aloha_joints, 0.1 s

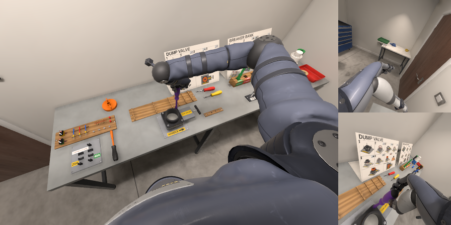R joints 85 39 -102 109 52 -107 138, 522 -241 1127, 7 -5 -100, 38 -92 8, 20, tips 14 30 124, 24 66 126, 5 63 125, -11 43 56, -22 42 51. L joints -1 139 22 138 -97 103 13, 400 404 1462, 74 40 -54, 48 -88 0, 96, tips 15 12 123, 21 -106 124, 4 -106 125, -13 -107 122, -28 -104 102. Torso joints 914. Base. Head -22 57. Camera 117 -26 1612, 50 -21 -84, -38 -92 0
[-0.021, 2.423, 0.392, 2.407, -1.687, 1.794, 0.234, 1.00, 0.015, 0.012, 0.123, 0.021, -0.106, 0.124, 0.004, -0.106, 0.125, -0.013, -0.107, 0.122, -0.028, -0.104, 0.102, 1.479, 0.686, -1.778, 1.899, 0.907, -1.865, 2.412, 0.21, 0.014, 0.030, 0.124, 0.024, 0.066, 0.126, 0.005, 0.063, 0.125, -0.011, 0.043, 0.056, -0.022, 0.042, 0.051, 0.914, 0.000, 0.000, 0.000, -0.390, 1.000]

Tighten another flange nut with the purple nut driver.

[-0.034, 2.423, 0.389, 2.411, -1.695, 1.790, 0.247, 1.00, 0.015, 0.012, 0.123, 0.021, -0.106, 0.124, 0.004, -0.106, 0.125, -0.013, -0.107, 0.122, -0.028, -0.104, 0.102, 1.525, 0.842, -1.871, 2.057, 0.707, -1.570, 2.063, 0.05, 0.018, 0.055, 0.115, 0.022, 0.049, 0.120, 0.005, 0.052, 0.120, -0.010, 0.043, 0.057, -0.022, 0.042, 0.051, 0.918, 0.000, 0.000, 0.000, -0.388, 0.998]
